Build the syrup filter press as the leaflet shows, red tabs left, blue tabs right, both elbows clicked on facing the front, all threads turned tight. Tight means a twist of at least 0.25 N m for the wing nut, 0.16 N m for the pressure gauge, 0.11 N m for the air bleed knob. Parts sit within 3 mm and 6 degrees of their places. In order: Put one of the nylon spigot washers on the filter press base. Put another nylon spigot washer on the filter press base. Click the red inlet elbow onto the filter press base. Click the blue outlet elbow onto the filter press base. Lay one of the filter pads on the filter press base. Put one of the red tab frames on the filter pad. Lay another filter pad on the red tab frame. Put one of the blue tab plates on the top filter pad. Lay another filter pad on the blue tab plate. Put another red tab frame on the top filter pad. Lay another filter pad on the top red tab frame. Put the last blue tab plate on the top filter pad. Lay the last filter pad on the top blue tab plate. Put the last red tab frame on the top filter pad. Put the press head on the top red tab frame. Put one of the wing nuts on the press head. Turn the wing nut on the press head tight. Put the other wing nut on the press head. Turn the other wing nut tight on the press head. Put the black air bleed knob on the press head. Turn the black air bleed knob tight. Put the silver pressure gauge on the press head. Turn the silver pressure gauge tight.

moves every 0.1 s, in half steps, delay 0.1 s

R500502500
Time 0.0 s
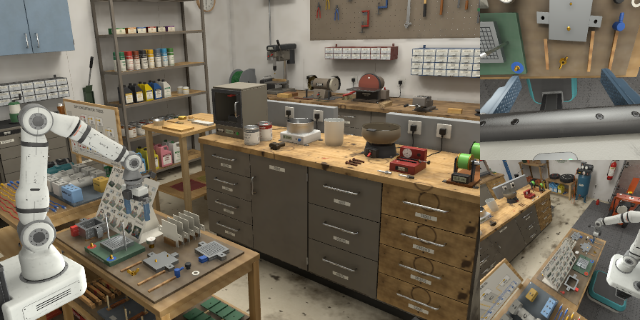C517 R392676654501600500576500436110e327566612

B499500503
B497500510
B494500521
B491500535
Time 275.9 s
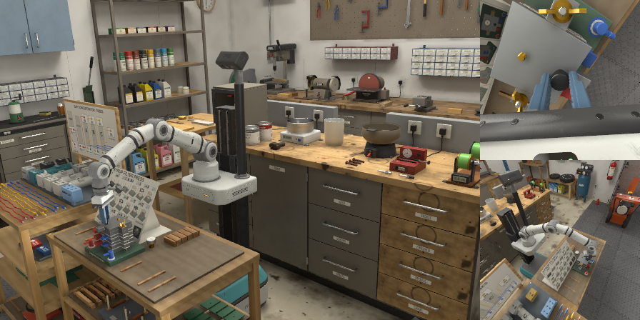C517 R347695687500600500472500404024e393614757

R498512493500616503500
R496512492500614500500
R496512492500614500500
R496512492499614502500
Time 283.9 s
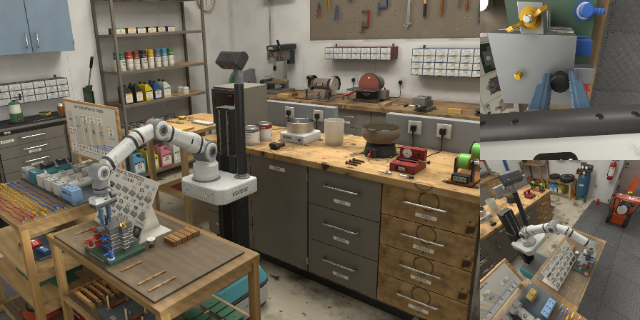C517 R347697687499600500432499427023e393615757

R495502494502614501500
R495502494502616501500
R495502494499616502500
R495502494499614502500
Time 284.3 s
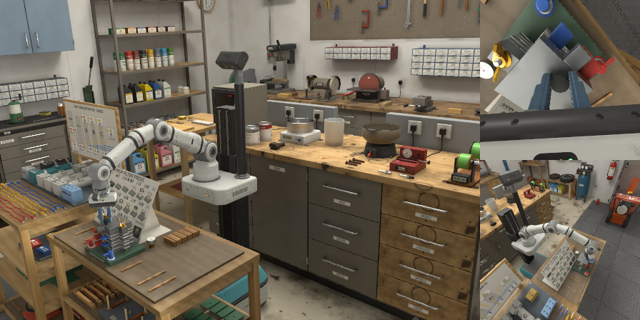C517 R347697687499600500401499511023e393615757

R495502494500614503500
R495502494502614501500
R495502494500616503500
R495502494500616503500
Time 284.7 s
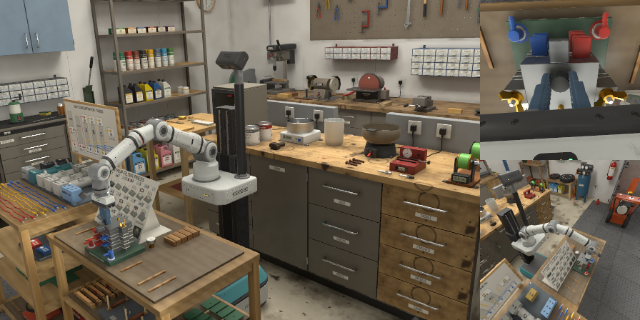C517 R347697687500600500432499573023e393615757

R495502494502614501500
R495502494502614501500
R495502494502616501500
R495502494502616501500
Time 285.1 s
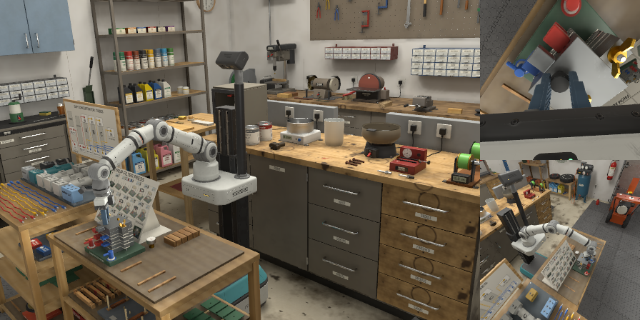C517 R347697687500600500508500600023e393615757

R495504494502614501500
R495504494502614501500
R496504495502616501500
R496504495502616501500
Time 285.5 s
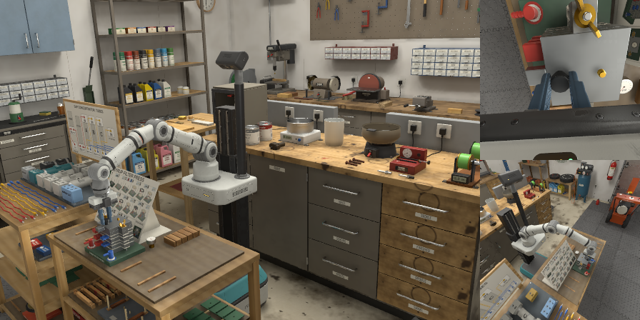C517 R347697687500600500578500562023e393615757

R496504495502614501500
R496504495502614501500
R496504495500608500500
R496504495500570500500
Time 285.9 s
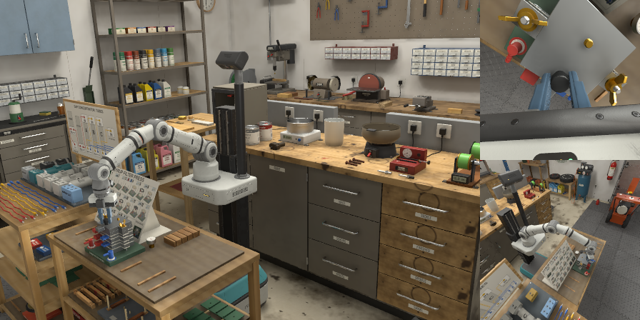C517 R347697687500600500597500477023e393615757

hold
hold
hold
R496504495501500498510
R496504495501492498500
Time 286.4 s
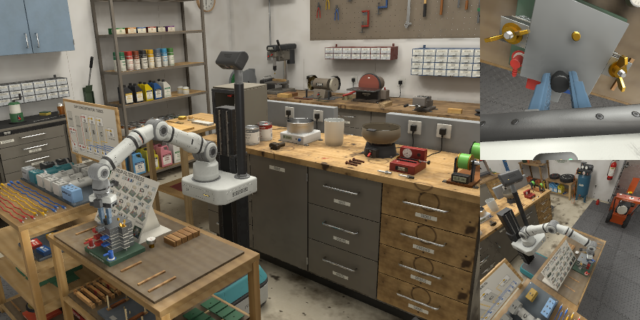C517 R347697687500600500594500465023e393615757

R496504495500454500500
R495502494500412500500
R495500494500390500500
R495502494501386498500
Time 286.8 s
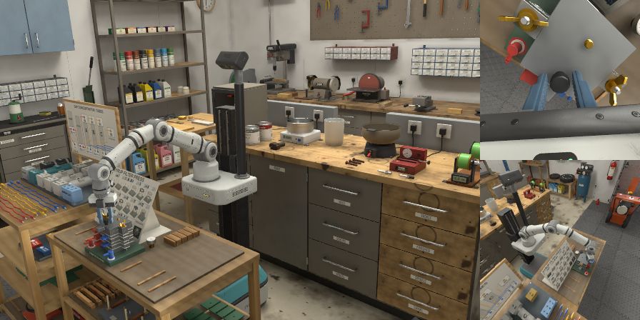C517 R347697687500600500600500506033e393615757

R496502495501384498500
R496502495501384498500
R496502495500386500500
R495502494500386500500
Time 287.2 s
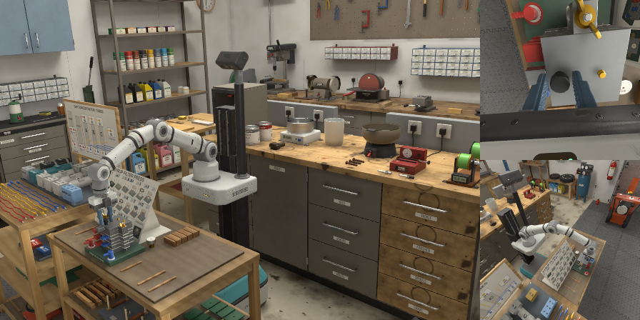C517 R347697687499600501555500583033e393615756

R495502494501386498500
R496502492501386498500
R496504495501386498500
R496502495501384498500
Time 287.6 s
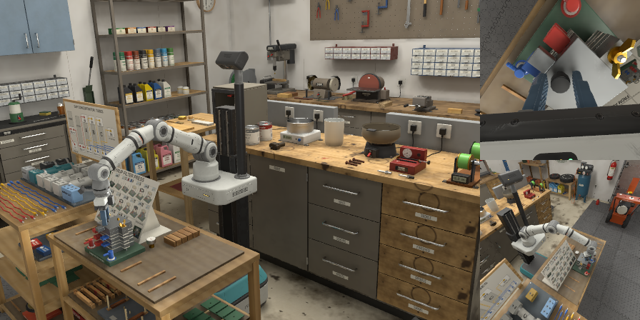C517 R347697686499600501487499599033e393615756

R496502495501384498500
R495504494500386500500
R496504495500386500500
R496502495501386498500
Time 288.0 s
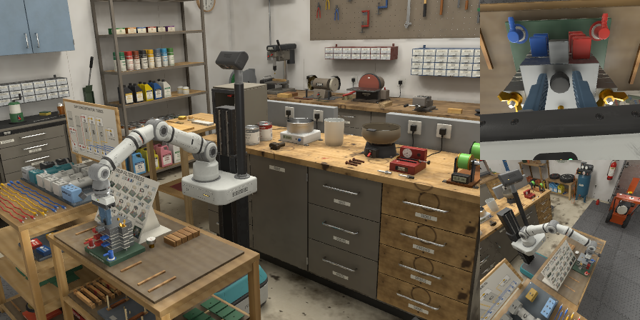C517 R347697687498600500413499549033e393615757

R496502492501386498500
R495502494501386498500
R496502495500384500500
R496502495500384500500
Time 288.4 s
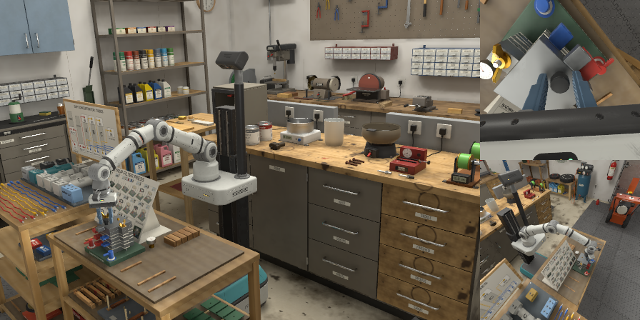C517 R347697687499600500402499480033e393615756

R496502495501386498500
R495502494501386498500
R495504494501386498500
R496504495500386500500
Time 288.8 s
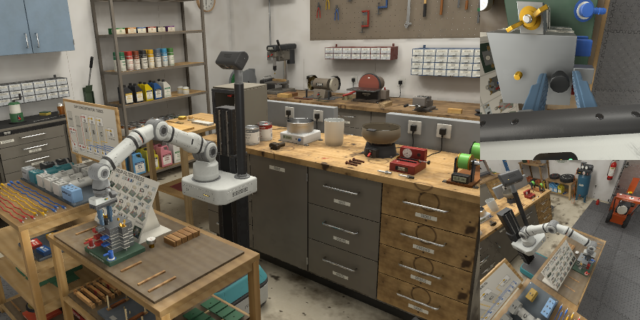C517 R347697687499600500457500410033e393615757

R498502493500386500500
R498500493501384498500
R495502494501384498500
R495504494501394498500
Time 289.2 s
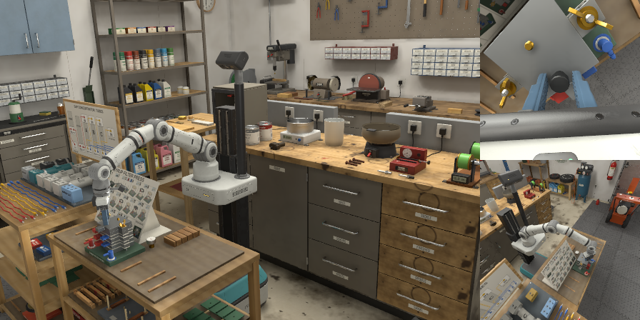C517 R347697686499600500538501407033e393615756

R496504495500432497500
R496502495500472500500
hold
R496502495500500500500
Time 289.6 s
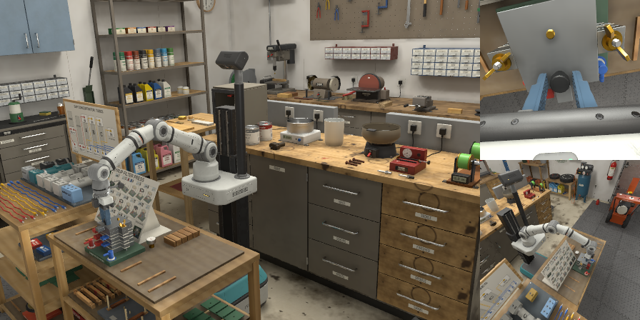C517 R347697687499600500564501423033e393615756

hold
R495502494500502500467
hold
R496502495500510500500
R496504495500546500500
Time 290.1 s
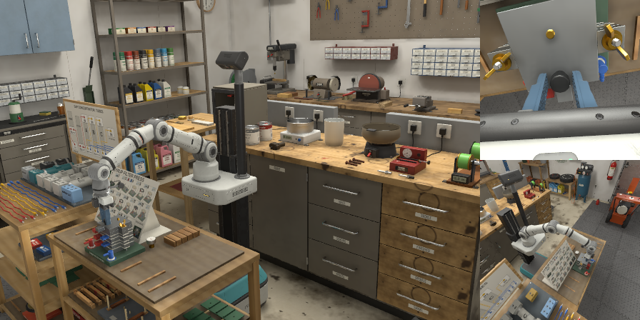C517 R347697687499600500563500423033e393615757

R496504495500588500500
R496504495500610500500
R496504495500614500500
R498504493500614500500
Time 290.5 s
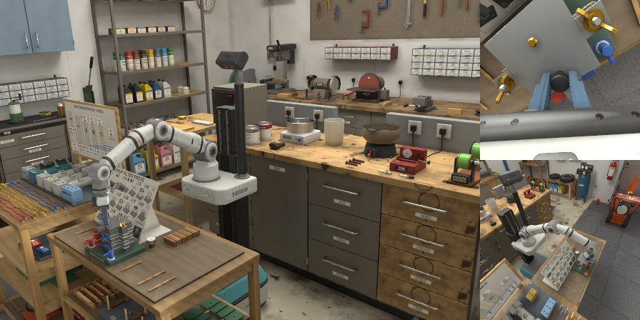C517 R347697687499600500517500401023e393615757

R498504493500616500500
R498504493500616500500
R498504493500614500500
R496504492499614502500
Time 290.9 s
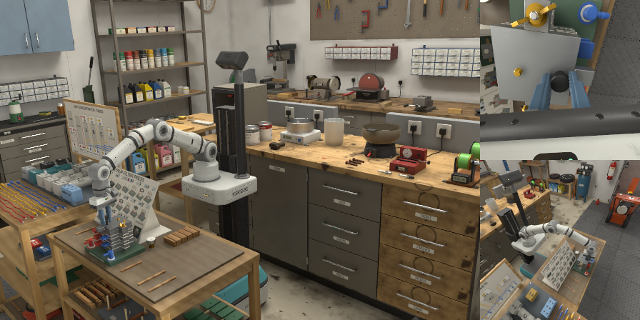C517 R347697687499600500431500427023e393615757

R496504492499614502500
R496504492499614502500
R496504492500616503500
R495504494502616501500
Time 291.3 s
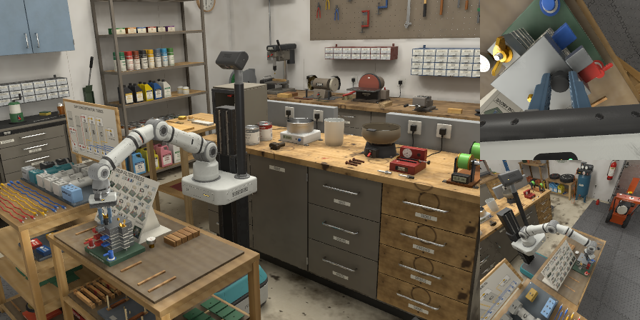C517 R347697687499600500400499500023e393615757

R495504494500614503500
R495504494500614503500
R495504494502616501500
R495504494502616501500
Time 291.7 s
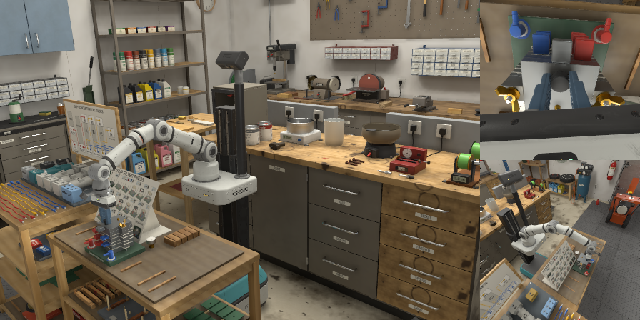C517 R347697687499600500432500574023e393615757

R495504494502614501500
R495504494502614501500
R495504494502614501500
R495504494502616501500
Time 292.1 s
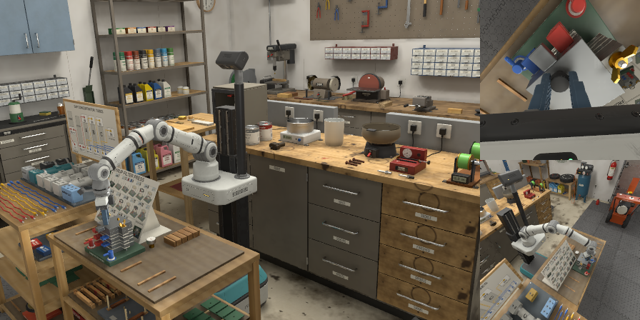C517 R347697687500600500508500600023e393615757

R495504494502616501500
R495504494502614501500
R495504494502614501500
R496504495502614501500
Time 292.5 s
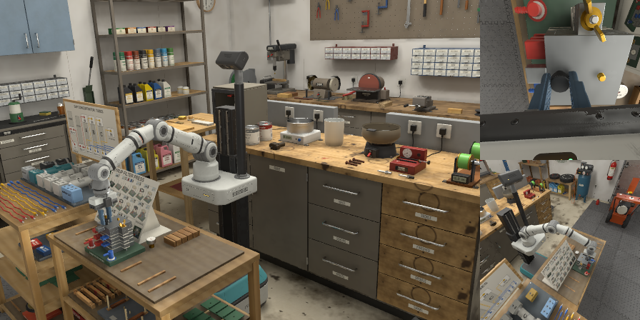C517 R347697687500600500572500570023e393615756

R496504495502616501500
R496504495500616500500
R496504495500608500500
R496504495500568500500
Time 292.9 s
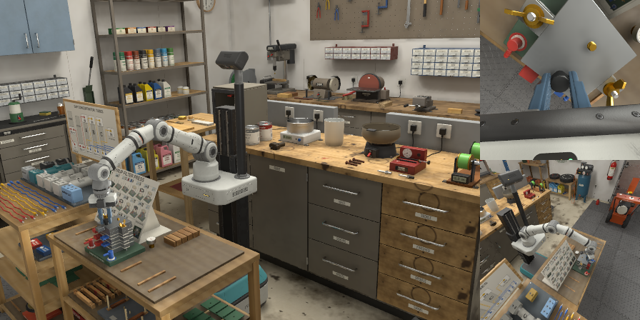C517 R347697687500600500599500485023e393615757

R496504495500526500500
hold
hold
R496504495501500498510
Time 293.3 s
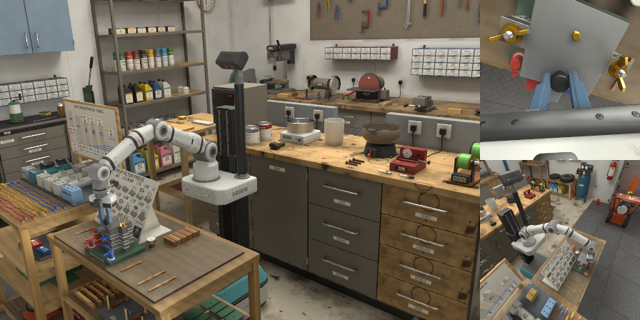C517 R347697687500600500594500465023e393615757

R496504495501492498500
R496504495500460500500
R495502494500426500500
R495502494500406500500
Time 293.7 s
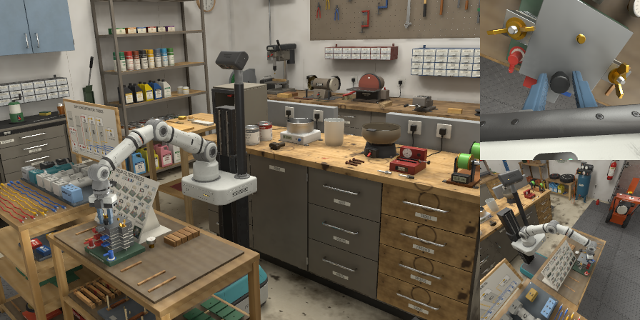C517 R347697687500600500600500491033e393615756

R495502494500404500500
R496502495500404500500
R496502495501404498500
R496502495501402498500
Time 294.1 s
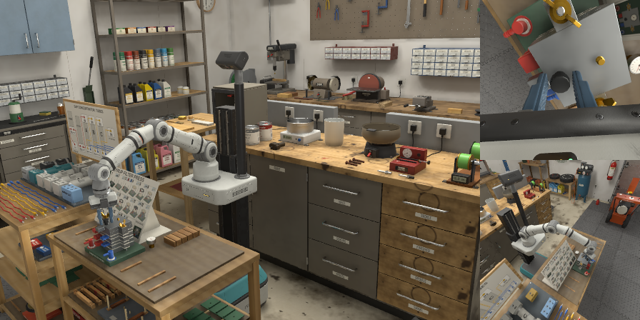C517 R347697687499600500587500549033e393615757

R495504494500402500500
R496502495500404500500
R496502495501404498500
R496502492501402498500
